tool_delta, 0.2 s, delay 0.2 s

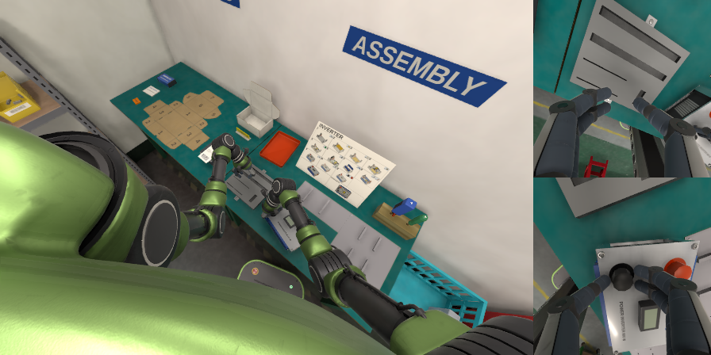R 31 928 320, 9 99 8, 82 -12 56, 32, tips 0 -25 145, 12 24 146, -12 24 146. L -111 867 495, 1 100 -1, 95 -1 -31, 30, tips 0 24 146, 12 -23 146, -12 -23 146. Base. Camera 1015, 0 87 49, 100 0 0

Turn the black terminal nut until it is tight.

R498500501501513380502t500498501m500500500 L500500500500500500501t500500499i500500500m500500500 B500500500
